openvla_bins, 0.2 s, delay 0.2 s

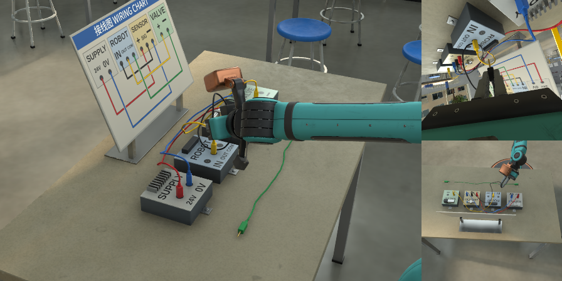R 9 -32 1281, -42 3 91, -88 21 -42, 12. Camera 835, 1 -84 -54

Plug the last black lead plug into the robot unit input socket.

127 135 136 131 126 128 0
